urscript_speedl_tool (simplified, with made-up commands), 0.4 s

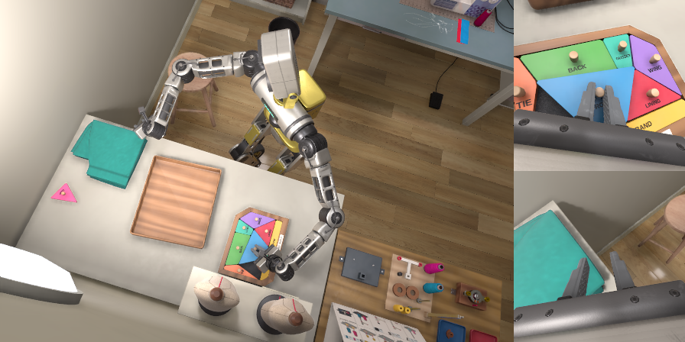R -378 1537 762, -50 72 48, 69 -1 72, 33. L 158 1599 213, -48 72 50, 72 0 69, 14. Base. Camera 1648, 10 94 34, 99 -10 0

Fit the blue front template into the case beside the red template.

right: speedl(in_tool([0.000, 0.000, 0.000, 0.00, 0.00, 0.00]), a=5)
right: rq_move(178)
left: speedl(in_tool([-0.014, 0.005, 0.016, 0.00, 0.00, 0.00]), a=5)
left: rq_move(254)
set_base([0.000, 0.000, 0.000])
